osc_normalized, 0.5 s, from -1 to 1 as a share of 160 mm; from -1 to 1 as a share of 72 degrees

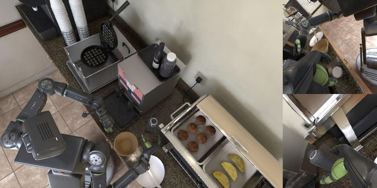R 232 -498 110, 91 30 -30, 26 -95 -17, 92, tips 15 -7 124, 21 101 125, 4 100 125, -12 101 122, -28 101 104. L 252 -189 70, 1 0 -100, 72 70 1, 60, tips 15 -10 125, 23 -84 126, 7 -84 125, -10 -40 66, -22 -39 60. Camera -59 -375 1285, 45 -1 -90, 15 -98 9

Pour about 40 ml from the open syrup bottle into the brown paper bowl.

[0.148, -0.014, -0.121, -0.138, 0.015, -0.022, -0.91, 0.000, 0.000, 0.000, 0.000, 0.000, 0.000, 0.000, 0.000, 0.000, 0.000, 0.000, 0.000, 0.000, 0.000, 0.000, 0.000, 0.002, -0.075, 0.004, 0.005, 0.009, -0.25, 0.000, 0.000, 0.000, 0.000, 0.000, 0.000, 0.000, 0.000, 0.000, 0.000, 0.000, 0.000, 0.000, 0.000, 0.000]
